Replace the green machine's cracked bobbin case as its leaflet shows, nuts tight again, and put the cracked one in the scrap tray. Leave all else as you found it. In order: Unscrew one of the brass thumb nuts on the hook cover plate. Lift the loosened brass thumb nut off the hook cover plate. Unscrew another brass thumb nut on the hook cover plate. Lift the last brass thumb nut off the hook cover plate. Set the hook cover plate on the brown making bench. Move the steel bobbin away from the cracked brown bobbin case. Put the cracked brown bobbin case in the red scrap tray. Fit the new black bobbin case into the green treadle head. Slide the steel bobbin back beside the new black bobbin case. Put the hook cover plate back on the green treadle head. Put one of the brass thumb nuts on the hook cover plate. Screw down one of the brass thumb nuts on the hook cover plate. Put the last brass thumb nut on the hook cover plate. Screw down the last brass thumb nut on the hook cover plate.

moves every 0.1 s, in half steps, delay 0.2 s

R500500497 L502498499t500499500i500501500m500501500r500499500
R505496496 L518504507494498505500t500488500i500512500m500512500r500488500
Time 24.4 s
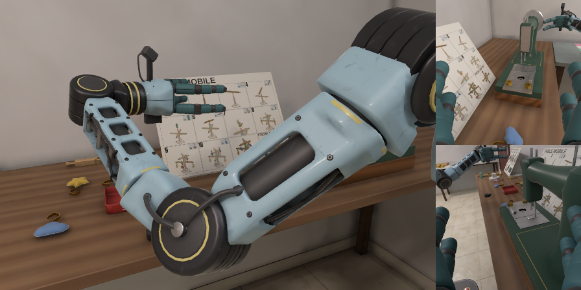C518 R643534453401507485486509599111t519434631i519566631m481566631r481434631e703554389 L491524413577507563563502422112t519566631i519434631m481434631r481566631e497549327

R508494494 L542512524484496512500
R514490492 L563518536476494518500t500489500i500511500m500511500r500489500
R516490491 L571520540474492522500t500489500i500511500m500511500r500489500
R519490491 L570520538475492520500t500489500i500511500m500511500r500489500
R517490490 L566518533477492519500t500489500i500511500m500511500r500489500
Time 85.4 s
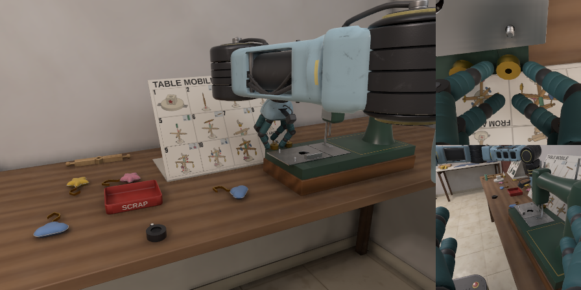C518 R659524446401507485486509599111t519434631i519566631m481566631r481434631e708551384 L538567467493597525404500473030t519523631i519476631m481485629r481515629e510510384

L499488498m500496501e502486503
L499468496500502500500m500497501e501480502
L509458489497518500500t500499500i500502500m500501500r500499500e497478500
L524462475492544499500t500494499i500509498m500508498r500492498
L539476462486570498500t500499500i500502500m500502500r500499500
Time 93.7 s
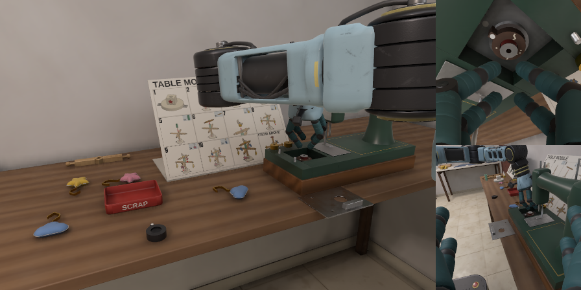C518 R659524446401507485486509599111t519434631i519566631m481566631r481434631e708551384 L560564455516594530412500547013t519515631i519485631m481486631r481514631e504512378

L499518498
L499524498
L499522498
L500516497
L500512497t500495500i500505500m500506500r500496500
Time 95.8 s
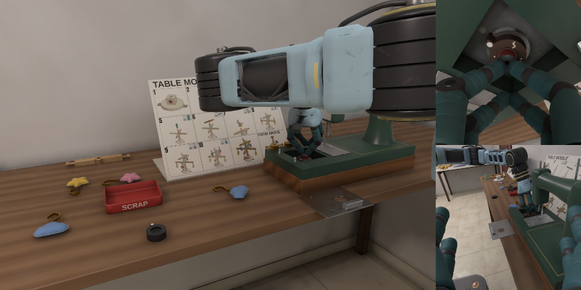C518 R659524446401507485486509599111t519434631i519566631m481566631r481434631e708551384 L560567456516594530412500547001t519508631i519490632m481496631r481507630e504513379

L520470449
L530482426
L534494421e479490481
L528504433e484494485
L517512455e490500490
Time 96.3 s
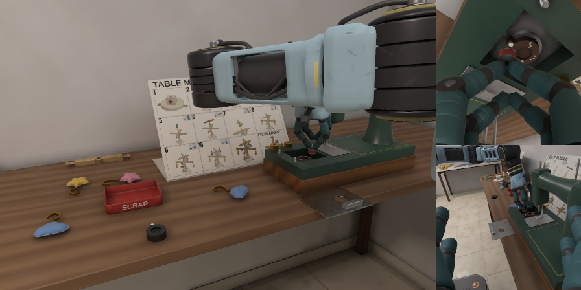C518 R659524446401507485486509599111t519434631i519566631m481566631r481434631e708551384 L564561446516594531412500547001t519508631i519490632m481496631r481507630e500511376

L508518474
L503518488t500490495i500517491m500513492r500488493
L501514494t500497497i500508495m500503496r500497497
Lt500506499i500497498m500492499r500506500
Lt500509500i500493499m500488500r500510501
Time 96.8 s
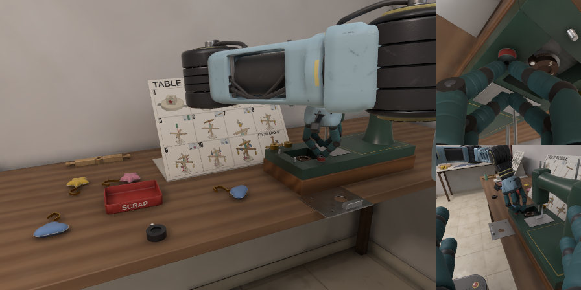C518 R659524446401507485486509599111t519434631i519566631m481566631r481434631e708551384 L567565441516594530412500547002t519508631i519490632m481495630r481507630e499512374

Lt499510501i500492500m500489501
Lt500506501i500494501r500506501
Lt500502500i500498500
hold
L497498500498502501500t500505500i500495500m500494500r500506500
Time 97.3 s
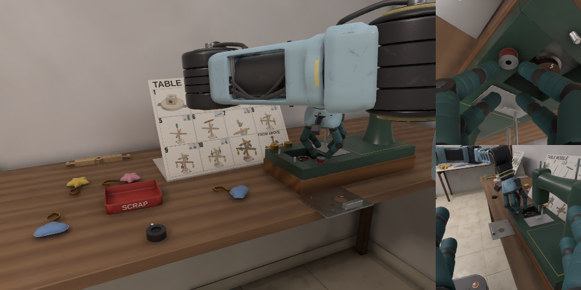C518 R659524446401507485486509599111t519434631i519566631m481566631r481434631e708551384 L567565440516594530412500547018t519517631i519483631m481484631r481516631e499512374

L491492509494514505500
L487486519487530509500i500495500
L479486533479548515500
L474490539475562520500
L470494544474570526500
L469498542476572528500
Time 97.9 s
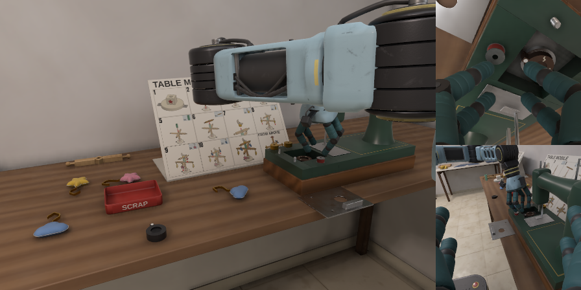C518 R659524446401507485486509599111t519434631i519566631m481566631r481434631e708551384 L564563445514597517424500566028t519522631i519478631m481478631r481522631e504510379

L473506534480564527500
L477514526486552522500
L485516513492534516500
hold
L496504501
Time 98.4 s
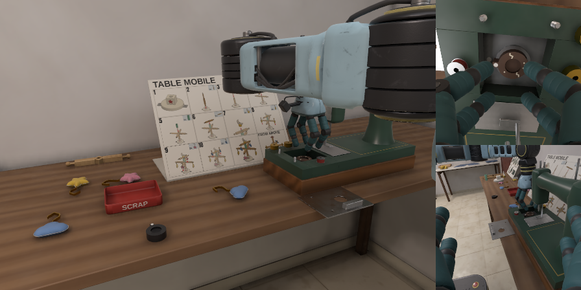C518 R659524446401507485486509599111t519434631i519566631m481566631r481434631e708551384 L559565451502600500457501590028t519522631i519478631m481478631r481522631e515508387

hold
hold
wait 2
L499514498
L499526498
L500536497
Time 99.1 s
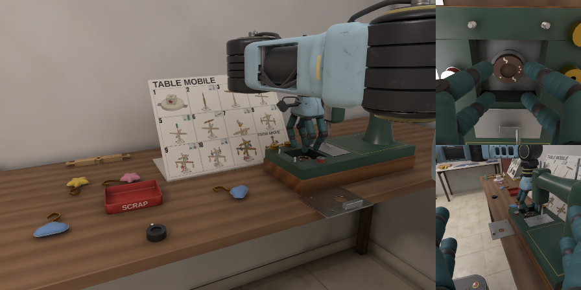C518 R659524446401507485486509599111t519434631i519566631m481566631r481434631e708551384 L558566452500600499460500592028t519522631i519478631m481478631r481522631e516508388

L500536497
L499532496
L498526497
L498520497
L499512498t500495500i500505500m500504500r500495500
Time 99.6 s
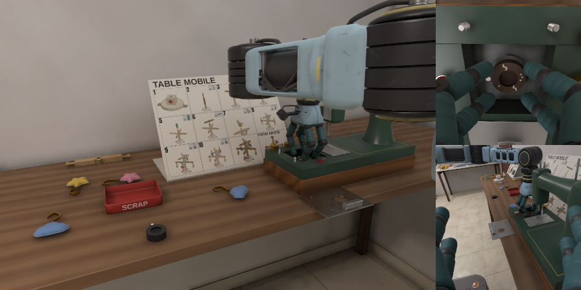C518 R659524446401507485486509599111t519434631i519566631m481566631r481434631e708551384 L558572452500600499460501592028t519522631i519478631m481478631r481522631e517512388

L499508498
L499506498t500495500m500504500r500495500
Lt500499500i500501500m500501500r500499500
Lt500497499i500506498m500506498r500494498
Lt500494498i500510497m500509497r500491497
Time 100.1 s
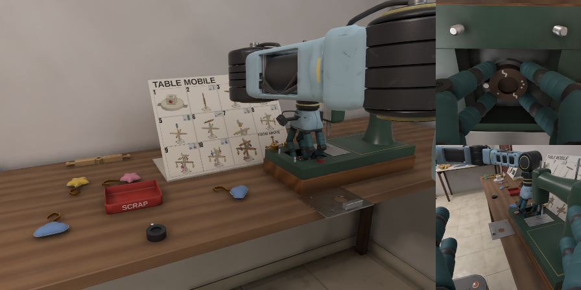C518 R659524446401507485486509599111t519434631i519566631m481566631r481434631e708551384 L558575452500600500460500592022t519519631i519480631m481480631r481519631e517512388

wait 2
L500494497
L500484497e500488500
L500462497i500508497e498476501
L498440497
L495424496503498500500
L488418494504494499500
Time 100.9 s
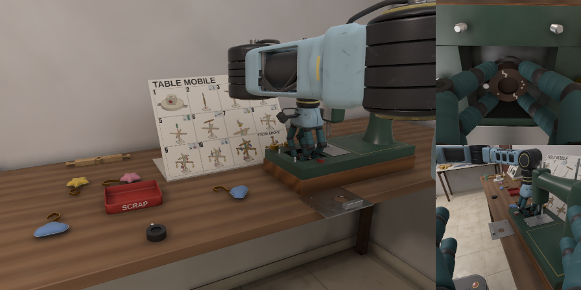C518 R659524446401507485486509599111t519434631i519566631m481566631r481434631e708551384 L558570452500600500460500591019t519517631i519482631m481482630r481518631e517510388

L455418486519480499500
L419422477534464500500
L400434471552456500500
L398446468559456499500e390480392
Re501500502 L404460466564460500500e400492383
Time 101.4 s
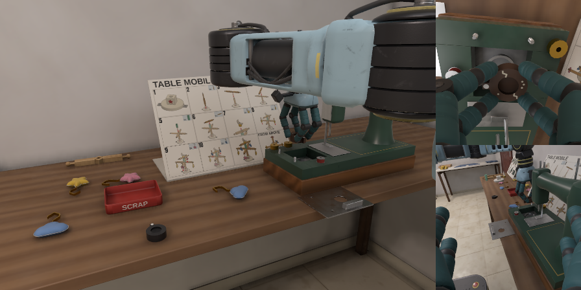C518 R659524446401507485486509599111t519434631i519566631m481566631r481434631e708551384 L548555450499599516446486583019t519517631i519482630m481482630r481518631e504503379

L404470463564460500500
L393478462562458500500
L378486458555452497500
L359496456541446495500
L348506457526442491500
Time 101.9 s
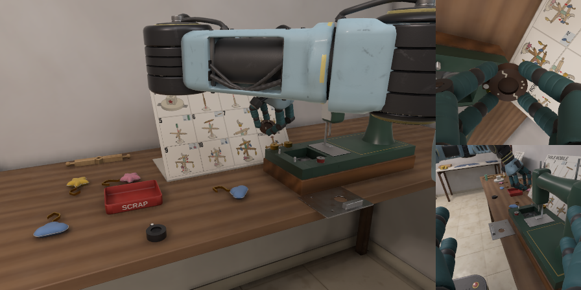C518 R659524446401507485486509599111t519434631i519566631m481566631r481434631e708551384 L527549444488583554426456550019t519517631i519482630m481482630r481518631e486504355

L341516458513440488500
L337524456509440486500
L337528453505438484500
L337530450499438481500
L350532453486442473500e496494471
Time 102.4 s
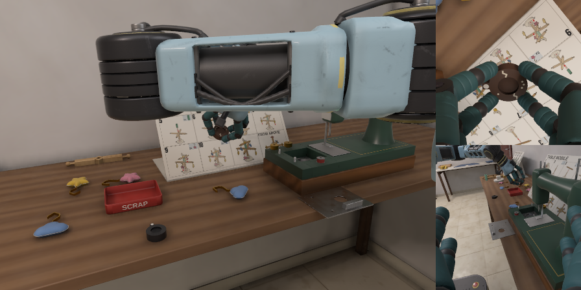C518 R659524446401507485486509599111t519434631i519566631m481566631r481434631e708551384 L496552436472578556409459511019t519517631i519482630m481482630r481518631e481507335

L365536460472448466500
L384538466462454458500
L398540468457458455500
L406542469456460453500
L410548469458460456500
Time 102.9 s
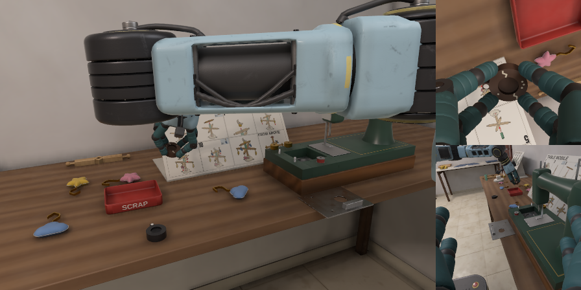C518 R659524446401507485486509599111t519434631i519566631m481566631r481434631e708551384 L468560428475592530404480482019t519517631i519482630m481482630r481518631e481506335

L408554465462458458500
L411556463467458465500
L435542468478468476500
hold
hold
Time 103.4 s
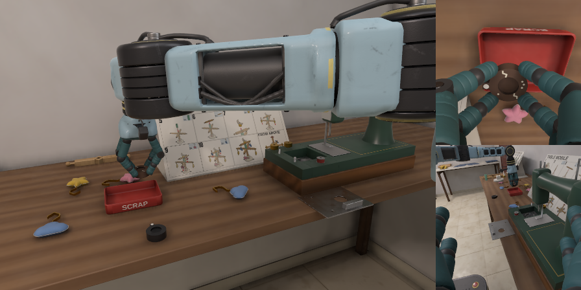C518 R658524446401507485486509599111t519434631i519566631m481566631r481434631e708551384 L451570421499600502409500458019t519517631i519482630m481482630r481518631e484509351

hold
hold
hold
L499524496
L498546494
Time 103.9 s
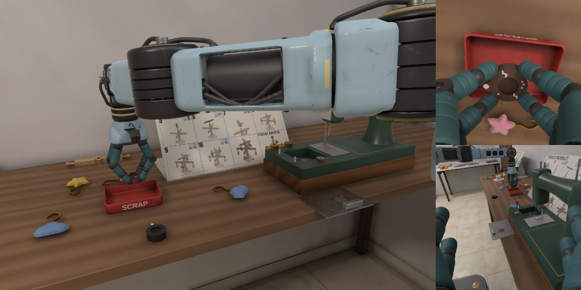C518 R659524446401507485486509599111t519434631i519566631m481566631r481434631e708551384 L449571420500600500410500455019t519517631i519482630m481482630r481518631e485510352

L498560494
L500560497
L502548499
L500536497t499497499i501506499m501506499r501494498
L500522497t500499500i500502500m500502500r500498500
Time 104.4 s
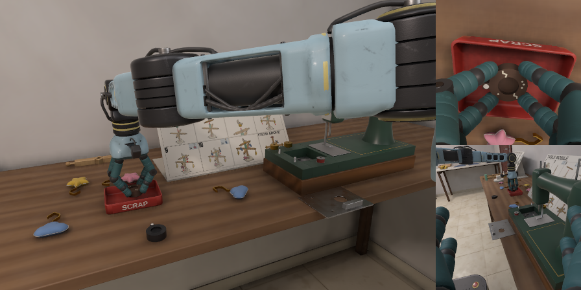C518 R658524446401507485486509599111t519434631i519566631m481566631r481434631e708551384 L449581420500600500410500455019t519517631i519482630m481482630r481518631e486514354

L500514497t500501500i500499500m500499500r500501500
L502506499t500503500i500497500m500497500r500503500
Lt500505500i500495500m500495500r500505500
Lt500507500i500493500m500493500r500507500
Li500495500m500495500
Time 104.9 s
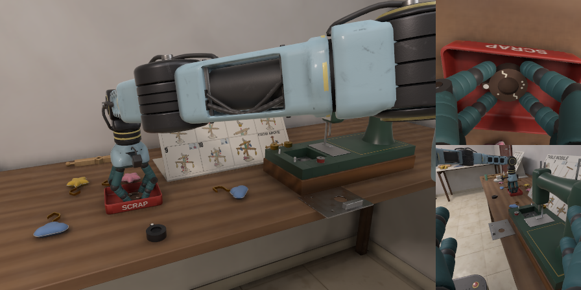C518 R659524446401507485486509599111t519434631i519566631m481566631r481434631e708551384 L449585419500600500410500455025t519520631i519479631m481479631r481521631e486515354

Li500498500m500498500r500503500
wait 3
L502498499
hold
hold
L503470498e494482499
L502440496500498500500i500501500m500501500r500499500
L506418491500488500500t499496500i500506499m500506499r500493499
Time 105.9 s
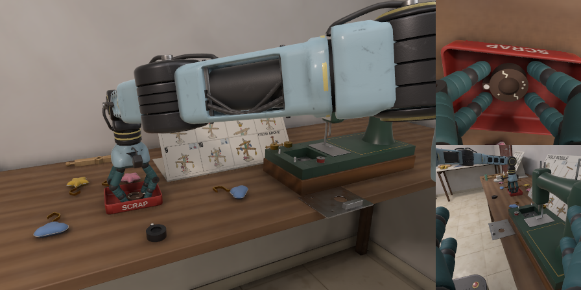C518 R658524446401507485486509599111t519434631i519566631m481566631r481434631e708551384 L449584420500600500410500456035t519526631i519475631m481475631r481526631e486515354

L509414481500472500500t499500500i500501500m500501500r500499500
L520422466503444500500t500499500
L528432447504418502500
L538442430504400502500i500498500
L546452420506390501500
